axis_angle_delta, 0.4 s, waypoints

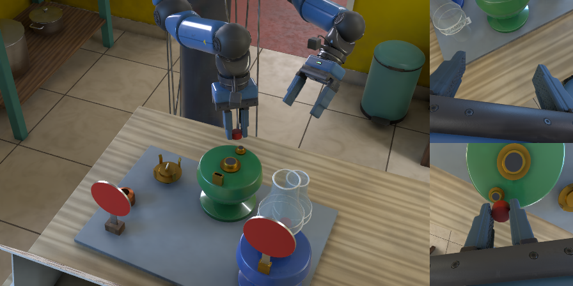R 573 -121 183, 19 3 -98, -9 -99 -5, 25. L 524 64 185, 40 -63 -66, -91 -27 -30, 94. Base. Camera 1480 -463 1040, -70 22 -68, 28 96 3

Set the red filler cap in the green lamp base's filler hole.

right position: 0.8 0.4 -0.4; rotation: -0.18 0.98 -0.04 5.6; gripper: 1.5
left position: 0.0 0.0 0.0
base: 0.0 0.0 0.0
